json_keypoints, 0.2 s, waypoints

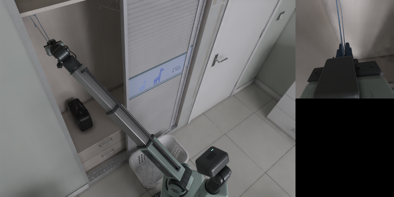R 917 -395 1599, 66 -67 -34, -71 -71 0, 6. Camera 244 571 2418, 6 -64 -77, -99 -16 5
{"arm": {"points": [837.3, -315.3, 1640.1, 926.4, -385.9, 1599.4, 907.7, -404.5, 1599.4]}}

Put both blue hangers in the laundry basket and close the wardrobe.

{"arm": {"points": [831.6, -311.1, 1660.1, 918.4, -384.0, 1619.4, 904.2, -398.1, 1619.4]}}
